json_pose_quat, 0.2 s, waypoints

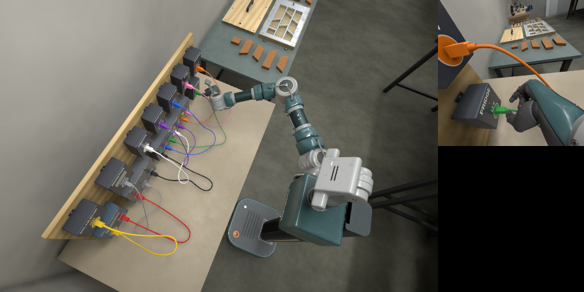R 664 -465 163, 72 -7 -69, -25 -96 -16, 8, tips 11 36 121, 14 73 126, 7 44 66, -10 42 57, -22 41 52. Base. Camera 378 265 1211, 7 -40 -91, -93 -37 9
{"arm": {"position": [0.664, -0.465, 0.163], "rotation": [0.024, -0.908, 0.146, -0.393], "gripper": 0.008, "thumb": [0.011, 0.036, 0.121], "index": [0.014, 0.073, 0.126], "middle": [0.007, 0.044, 0.066], "ring": [-0.010, 0.042, 0.057], "little": [-0.022, 0.041, 0.052]}, "base": [0.000, 0.000, 0.000]}

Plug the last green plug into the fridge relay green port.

{"arm": {"position": [0.627, -0.454, 0.189], "rotation": [0.023, -0.916, 0.126, -0.380], "gripper": 0.013, "thumb": [0.014, 0.028, 0.124], "index": [0.015, 0.069, 0.126], "middle": [0.007, 0.044, 0.072], "ring": [-0.010, 0.041, 0.061], "little": [-0.021, 0.040, 0.057]}}
